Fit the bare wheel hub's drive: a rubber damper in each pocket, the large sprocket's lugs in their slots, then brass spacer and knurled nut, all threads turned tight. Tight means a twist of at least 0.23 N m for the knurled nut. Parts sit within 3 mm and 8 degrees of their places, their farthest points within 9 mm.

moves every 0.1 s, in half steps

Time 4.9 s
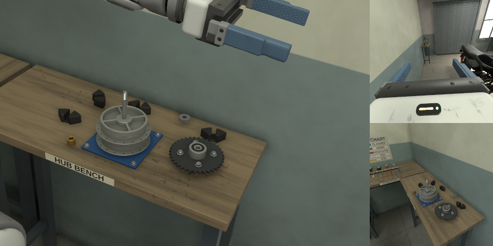C537 R543562376592508462462500408110e447516326

R500500500500500500460
R501508506502500504460
R500522515504500509460
R497546534507500521500
R494570551509500531500
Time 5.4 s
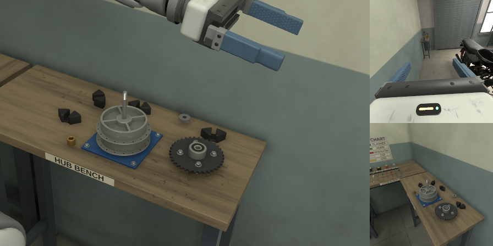C537 R542569381591519462461499408110e448516329

R487586565514500537500
R479592572516500541500
R469592575516500541460
R462592578515500539460
R456590580517500538460
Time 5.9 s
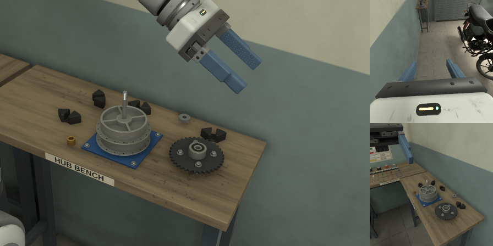C537 R535591398579551465461498408078e455517344

R452586580517500538467
R447580578517500538500
R443576579518500536500
R439574581518500536500
R435572581517500534500
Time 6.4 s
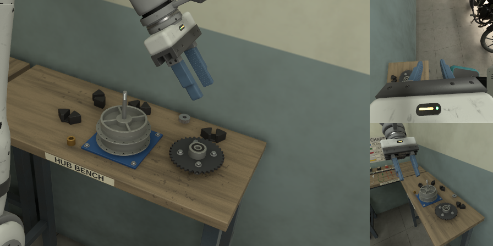C537 R519614422554580476461499408045e459520358

R431568582517502534500
R429566581517502534500
R427562582519502533500
R424558581518504531500
R422556582518504531500
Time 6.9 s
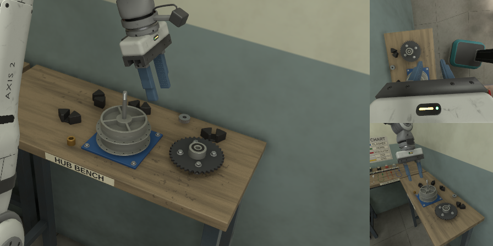C537 R502629441530594487458501409045e461525372

R420554583518504531500
R420552583517506530500
R419550584517508530500
R418548582517508530500
R418546582517508530500
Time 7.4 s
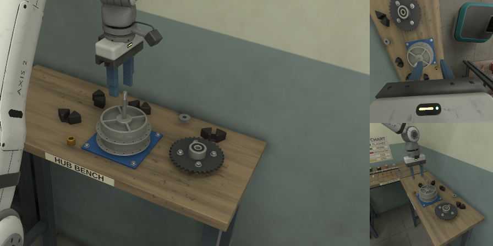C537 R478644466501600502451502413045e461533387

R418546582519510529500
R417546584518510527500
R419548584518512527500
R420550581518514527500
R423554579516516526500
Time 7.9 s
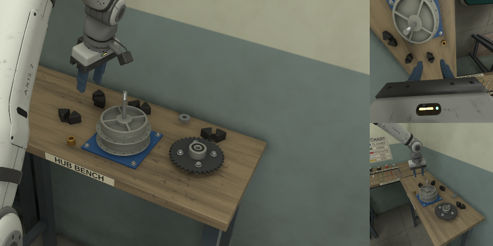C537 R456658488479596519441502420045e459545401

R425558579516516526500
R433566571516516521500
R445574559514516518500
R464568538509512511500
R484552518505506507500
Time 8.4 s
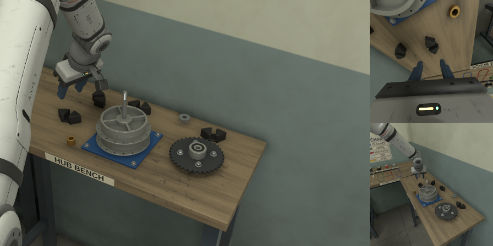C537 R442675502468589531431500428045e456560414

R495530504
hold
hold
hold
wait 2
R508518492498502501500
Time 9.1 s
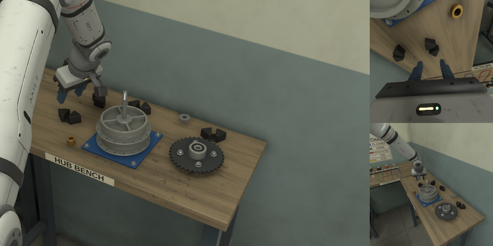C537 R442678503467589532430500428045e456562415

R513538485496504500500
R514548487
R509544492498502501500
R505534496
R501524497
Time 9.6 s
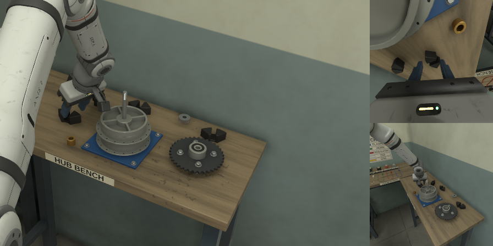C537 R444688500467589531429498430045e458567418

R500514500
R500510500
hold
hold
hold
R500500500500500500494
